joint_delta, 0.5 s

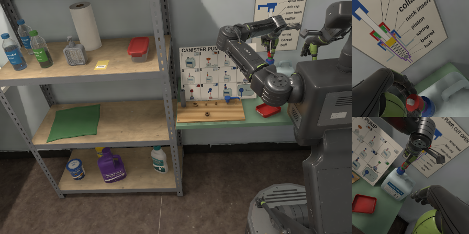R joints 126 15 -80 131 -84 98 -64, 281 2 1078, 0 0 -100, 100 0 0, 96, tips 15 -12 123, 21 106 124, 4 106 125, -13 107 122, -28 104 102. L joints 106 26 -102 92 71 -67 68, 573 65 971, -2 -1 -100, -100 8 1, 25, tips 16 -25 124, 25 -65 125, 6 -66 125, -10 -43 56, -22 -41 51. Torso joints 360. Base. Camera -793 560 1742, 76 3 -65, -4 -100 -9

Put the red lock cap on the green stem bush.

R499500499500499500500500t500500500 L495499482504490517513485t501480494i497511497m500509497r500500500l500500500
